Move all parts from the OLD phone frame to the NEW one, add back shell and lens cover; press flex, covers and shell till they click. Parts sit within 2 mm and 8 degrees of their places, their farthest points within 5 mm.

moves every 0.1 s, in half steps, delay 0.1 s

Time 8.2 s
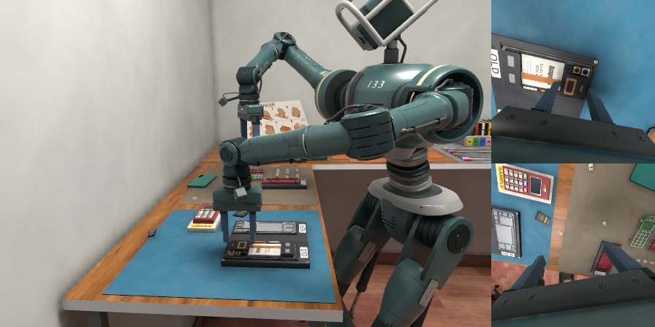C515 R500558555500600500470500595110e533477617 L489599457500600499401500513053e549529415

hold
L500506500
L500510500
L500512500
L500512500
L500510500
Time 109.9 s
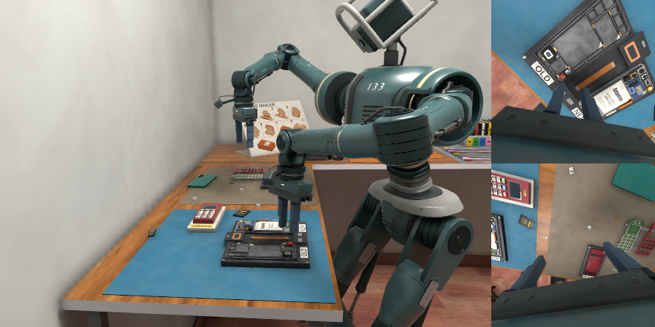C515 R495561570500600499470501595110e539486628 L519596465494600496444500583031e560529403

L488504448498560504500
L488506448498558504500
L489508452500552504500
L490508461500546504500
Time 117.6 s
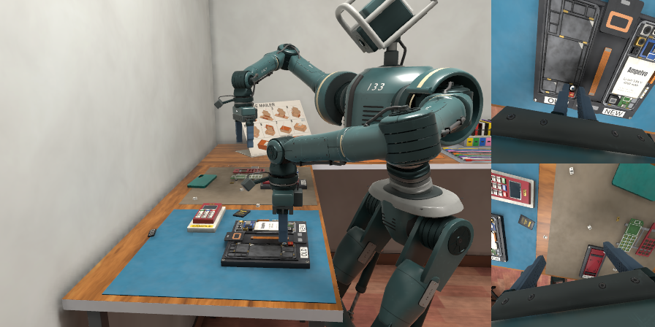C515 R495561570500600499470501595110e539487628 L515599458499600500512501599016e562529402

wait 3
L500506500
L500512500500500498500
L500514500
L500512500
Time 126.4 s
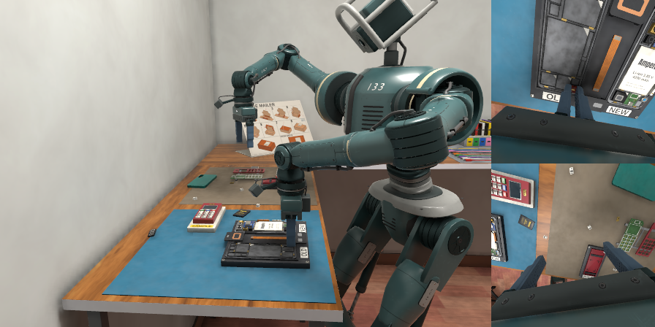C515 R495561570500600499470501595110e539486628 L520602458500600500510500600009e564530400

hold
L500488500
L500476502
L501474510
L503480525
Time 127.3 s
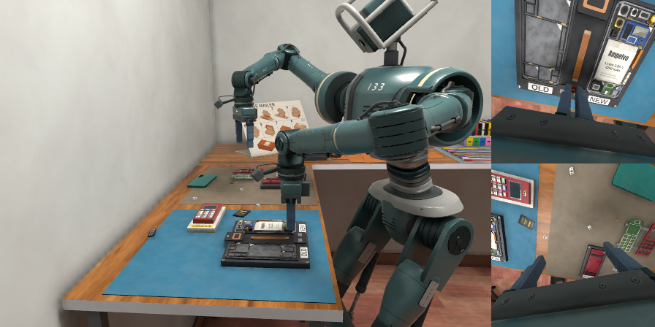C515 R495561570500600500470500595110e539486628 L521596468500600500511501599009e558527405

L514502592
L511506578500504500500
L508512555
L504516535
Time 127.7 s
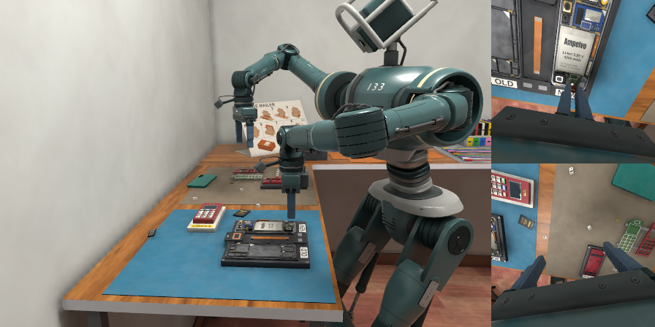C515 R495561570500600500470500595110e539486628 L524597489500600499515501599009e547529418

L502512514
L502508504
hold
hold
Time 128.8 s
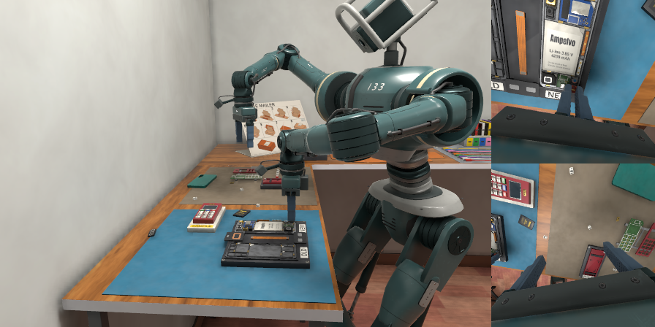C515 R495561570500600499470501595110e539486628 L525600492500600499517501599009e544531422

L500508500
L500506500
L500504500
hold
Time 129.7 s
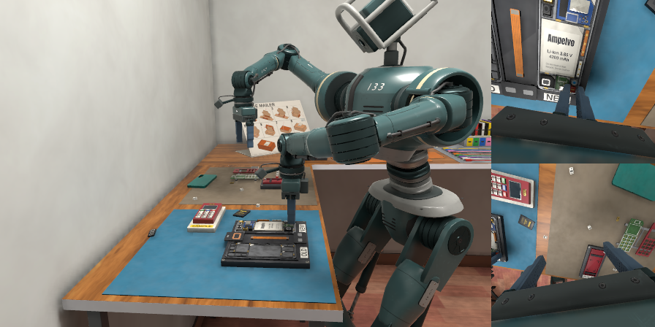C515 R495561570500600499470501595110e539486628 L524602492499600499517501599013e544532422

L500500500
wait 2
L500488500
L498476498
L491474493
L480480486500500498504
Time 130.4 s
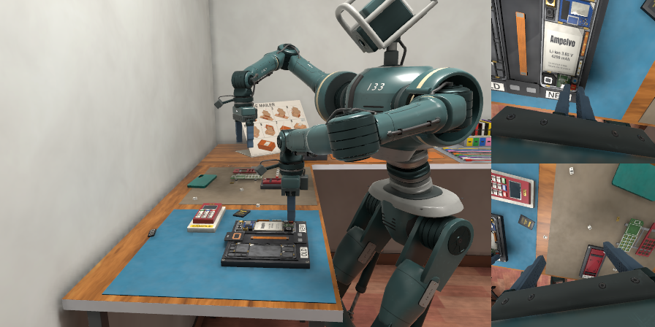C515 R495561570500600499470501595110e539486628 L524599492499600499517501599013e544531422

L463484472501498494500
L445488457499496492500
L430494446499496492500
L424498441499496490500
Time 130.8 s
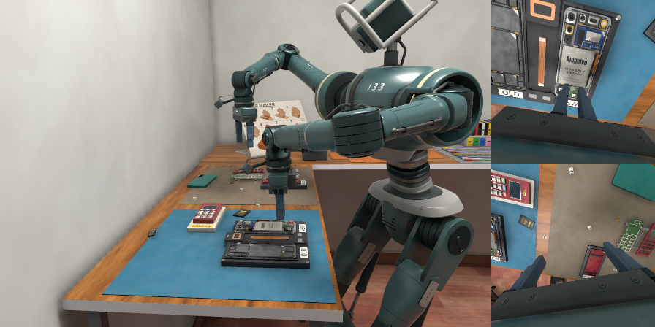C515 R495561570500600500470501595110e539486628 L517596486503600499516500599017e546529420

L428504441497496490500
L439508451497498494500
L456512467498498496500
L474514481
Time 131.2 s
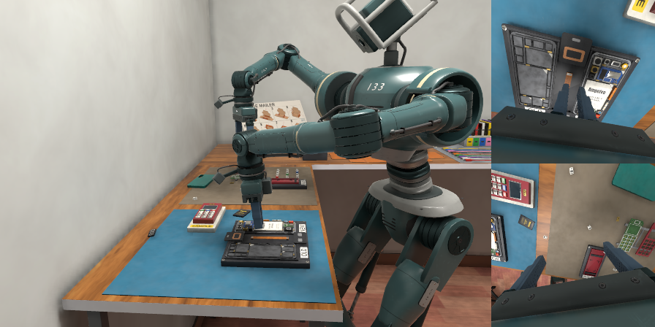C515 R495561570500600499470501595110e539486628 L500597473511599498513500599017e545529420

L487512490
L496508498500500500500
L500504500
hold
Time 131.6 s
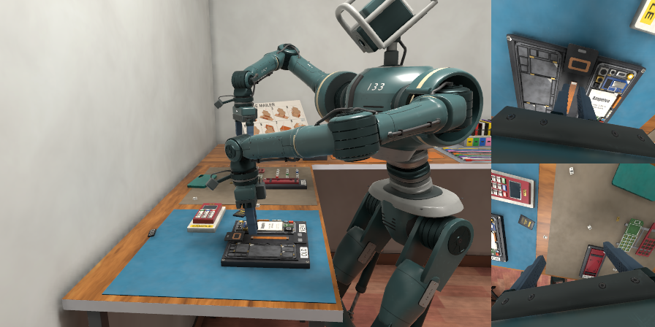C515 R495561570500600499470501595110e539486628 L498599471512599499512500599017e545531421

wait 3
L500506500
L500514500
L500518500
L500516500
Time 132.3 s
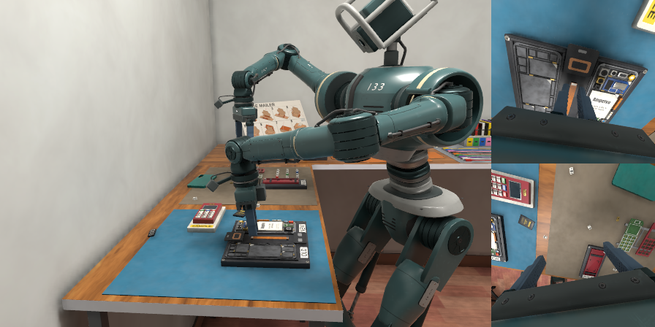C515 R495561570500600499470501595110e539486628 L498600471512599498512500599017e545532422

L500512502
L500506502
L500502500
L500502500500500500497
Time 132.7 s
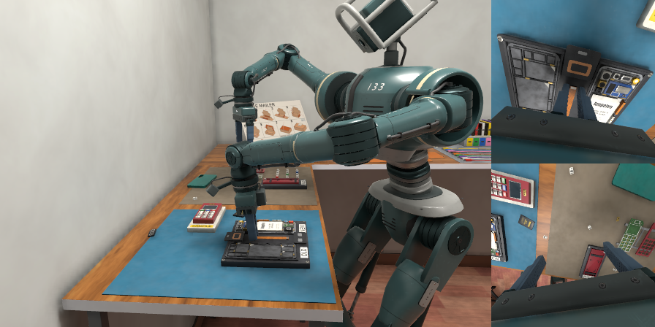C515 R495561570500600499470501595110e539486628 L498603471512599498512500599017e544533422

hold
L500500500500500500497
hold
L500498500500500500497
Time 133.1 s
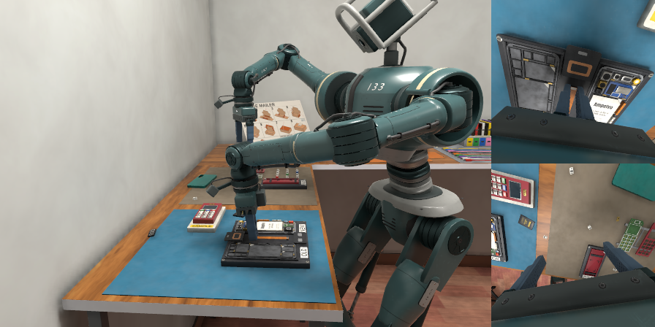C515 R495561570500600499470501595110e539486628 L498604471512599498512500599012e544533422

hold
L500500500
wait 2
L500488500
L500476502
L501472508
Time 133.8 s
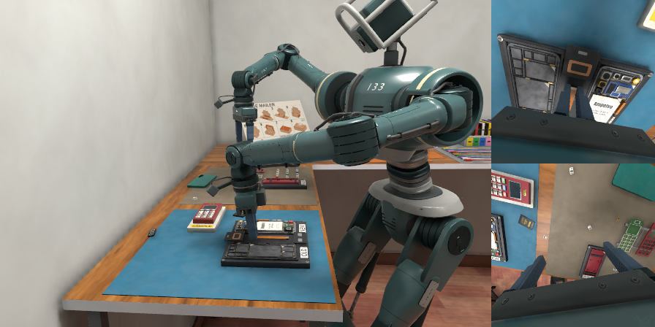C515 R495561570500600499470501595110e539486628 L498603471512599498512500599011e545533422

L502476520
L501480540
L501484559
L501492564
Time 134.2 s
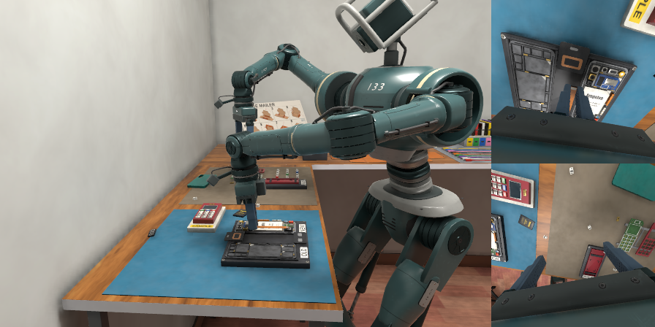C515 R495561570500600500470501595110e539486628 L498598475512599498512500599011e543530424

L503500563
L503510547
L501516528
L500514514
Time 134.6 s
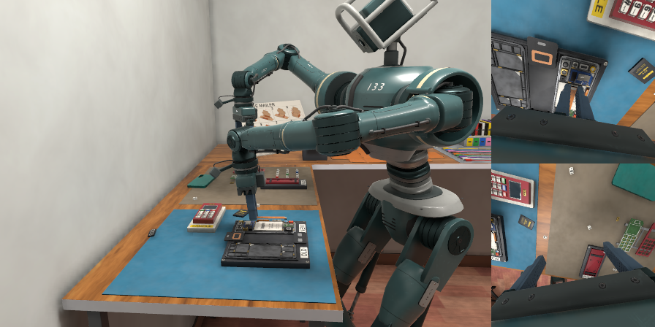C515 R495561570500600499470501595110e539486628 L498597489512599498512500599011e539531433

L500508504
L500504500
hold
hold
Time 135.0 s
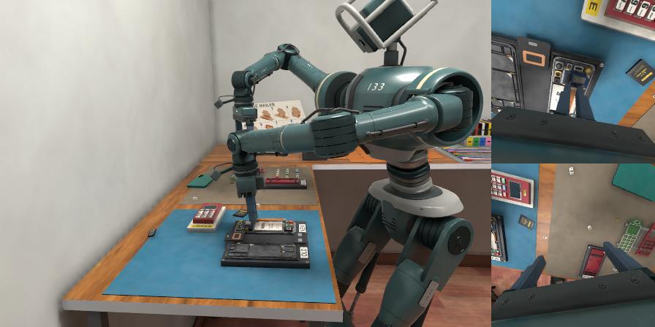C515 R495561570500600500470500595110e539486628 L498599491512599498512500599011e538532434

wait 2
L500504500
L500508500
L500510500
L498510500
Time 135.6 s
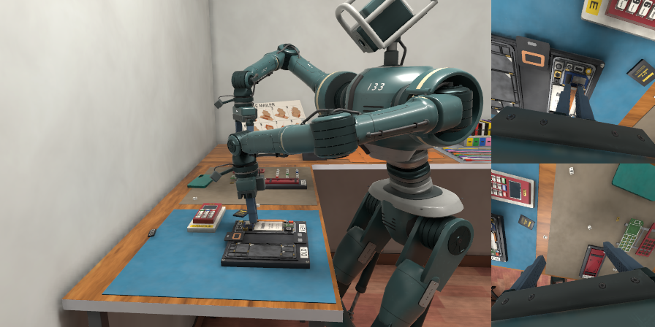C515 R495561570500600499470501595110e539486628 L498600491512599498512500599011e538532434

L500508500
L500504500
L500502500
hold
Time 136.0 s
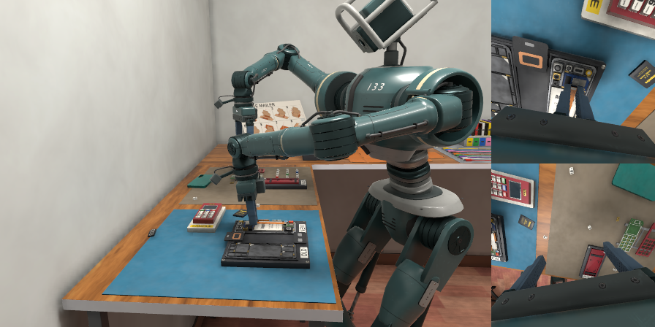C515 R495561570500600499470501595110e539486628 L498601491512599498512500599011e538533435

hold
hold
L500500500500500500505
hold
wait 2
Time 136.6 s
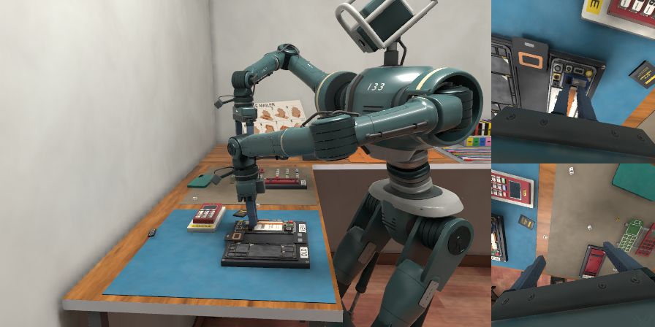C515 R495561570500600499470501595110e539486628 L498602491512599498512500599016e538533435

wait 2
L500488500
L500476500
L502480498500494502500
L504492498500486502540
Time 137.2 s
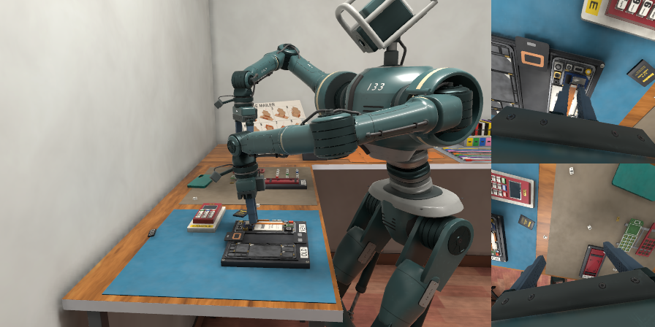C515 R495561570500600499470501595110e539486628 L498599491512599498512500599016e538532434

L506498499500474502540
L508498499500460502540e506494487
L510498499500450504540e506494485
L512498499500444504540e508496481
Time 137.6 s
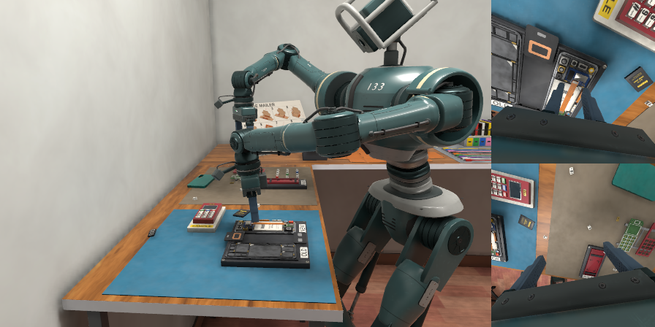C515 R495561570500600499470501595110e538486628 L500598490510599500493501600038e539531432

L514498498500442504533e508498481
L512498497500442504500e508494481
L512500499498442504500e508500485
L512502497498442504500e505498489
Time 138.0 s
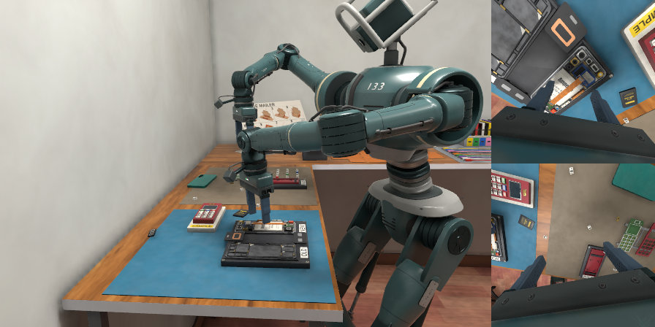C515 R495561570500600499470501595110e539486628 L502597490506600503451500587074e541530428

L514502498498442504500e505496489
L514502498498442502500
R500498500 L512504499496440502500
L512504499496442502500
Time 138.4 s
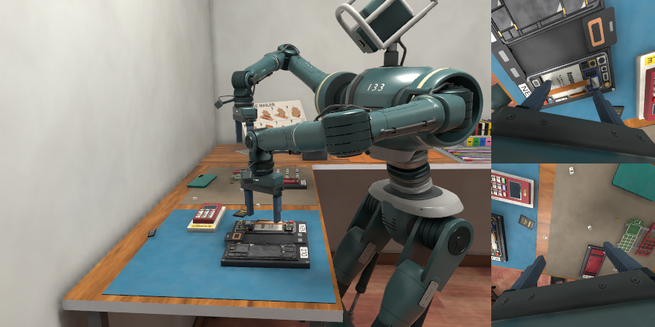C515 R495561570500600499470501595110e539487628 L505598490502600503419500558080e542530425

L512504499496448502500
L510504497496454500500
L508504499498468500500
L504504500500482500500
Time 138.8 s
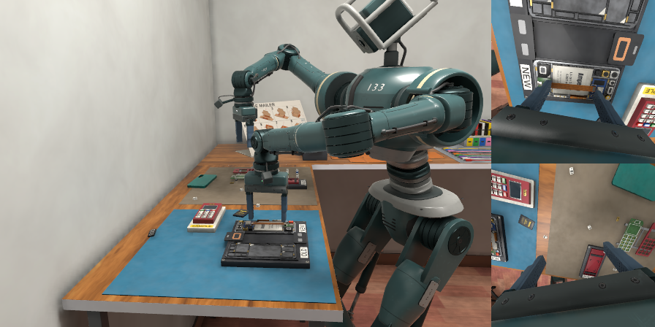C515 R495560570500600499470501595110e539487628 L508599489500600499402501521080e543530425

L502510500500492500500
L500516500
L500516500
L500514500
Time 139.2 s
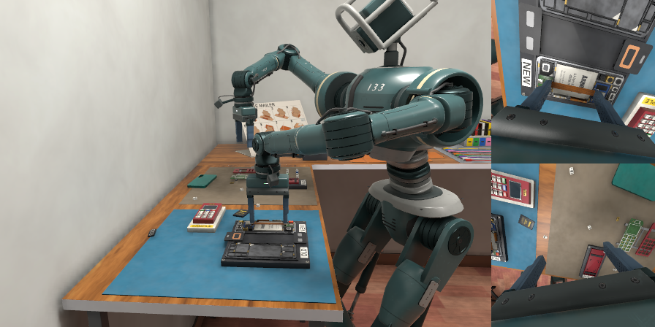C515 R495561570500600499470501595110e539487628 L508600489500600499401501513080e543531425

L500518500
L500524500
L500528500
L500532500
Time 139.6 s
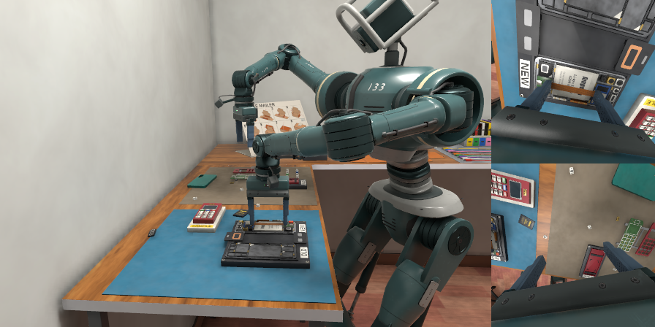C515 R496560570500600500470500595110e539487628 L508602489500600499401500513080e543532425

hold
hold
L500516500
L500502500
L500488500
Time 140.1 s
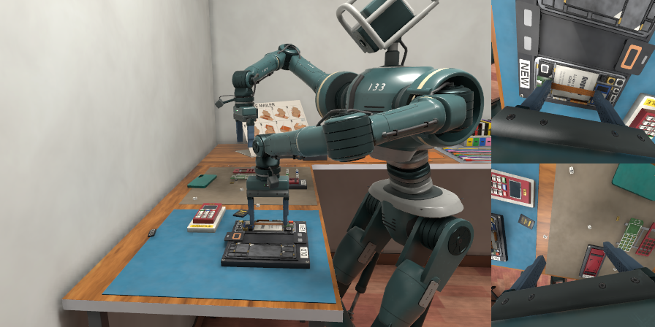C515 R496560570500600499470500595110e539487628 L508602489500600499401500513080e543532425

L500476498
L507474493
L514480485500500500460
L524486470500500500460
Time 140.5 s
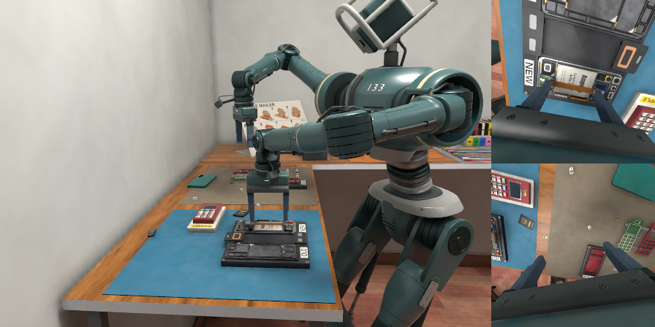C515 R495560570500600499470501595110e539487628 L509599489500600499401501513080e543530424

L537490456500500500460
L547494443500500500468
L551498437
L549504441
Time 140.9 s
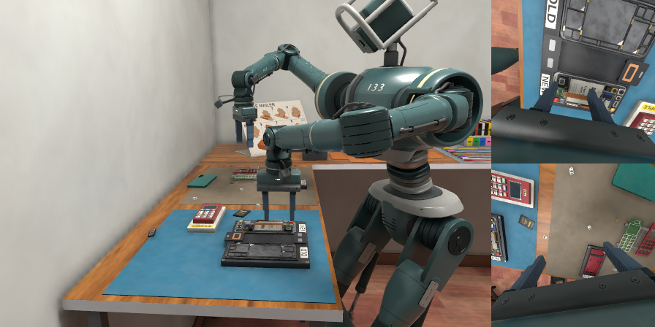C515 R495560570500600499470501595110e539487628 L516596480500600499401500513051e550528414

L542508450
L530514465
L518516480500498500500
L507512491
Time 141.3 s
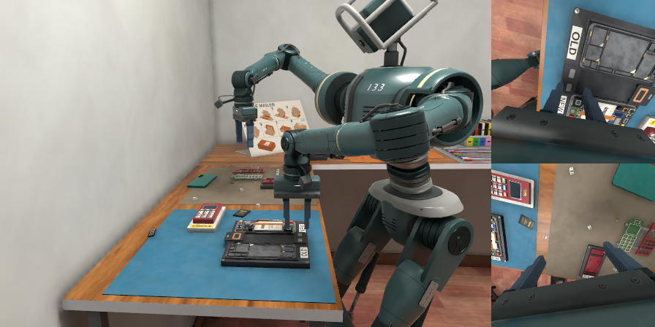C515 R495560570500600499470501595110e539487628 L526597469500600499401500513037e559528404

L502508496
hold
L500502500
hold
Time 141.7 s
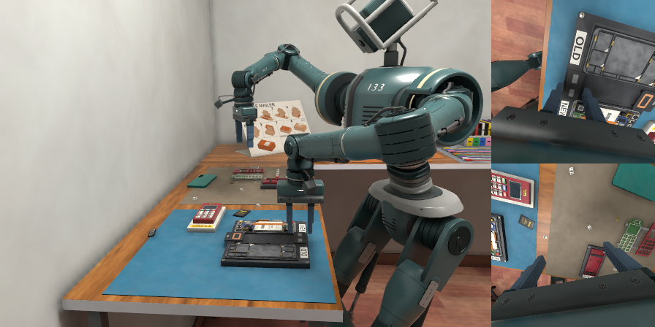C515 R495560570500600499470501595110e539487628 L527599468500600499401500512037e561529403

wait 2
L500506500
L500514500
L498516498
L498514498
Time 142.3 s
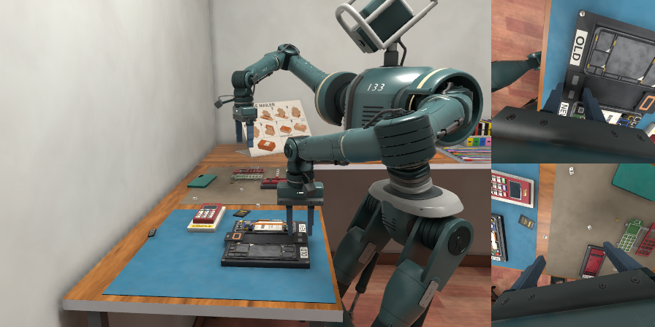C515 R495561570500600499470501595110e539487628 L527601467500600499401500512037e561530403

L500510500
L500506502
L500504500
hold
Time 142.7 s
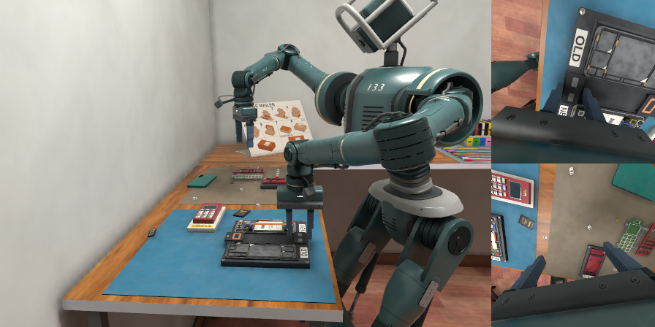C515 R495561570500600500470501595110e539487628 L526603467500600499401500512037e560531403

hold
L500500500500500500497
hold
L500500500500500500497
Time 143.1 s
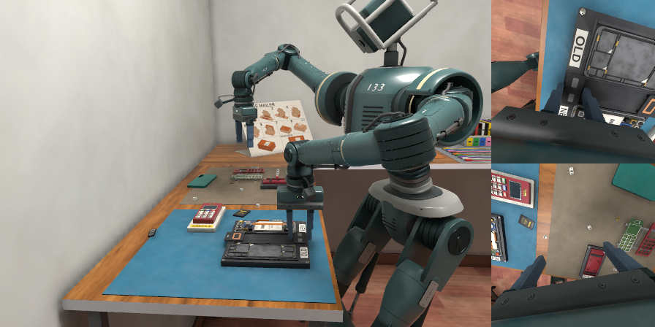C515 R495561570500600499470501595110e539487628 L527603467500600499401500512035e561531403

hold
L500500500500500500497
hold
hold
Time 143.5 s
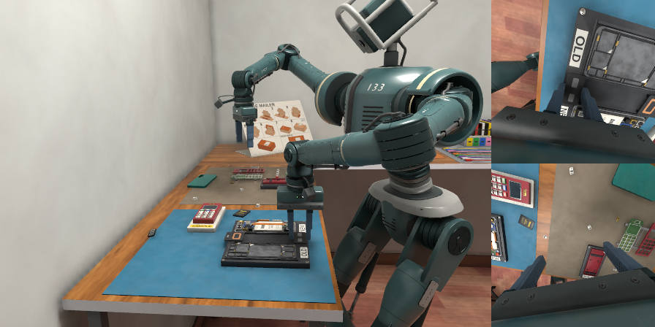C515 R495561570500600499470501595110e539487628 L527603467500600499401500512031e561531403

L500500500500500500497
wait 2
L500488500e498488502
L500476502e496480504
L497472510
L494474519
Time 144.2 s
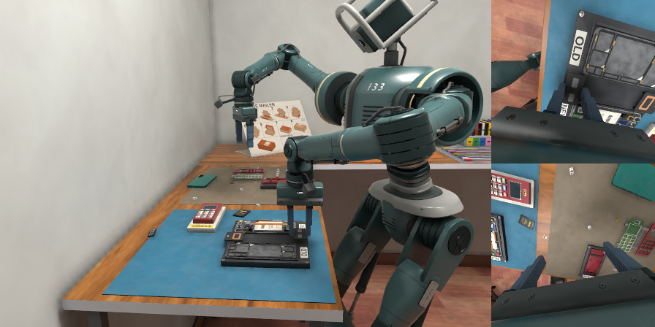C515 R495560570500600500470501595110e539486628 L526600468500600499401500512031e560529403

L489480539
L486486555
L483494562
L483500560
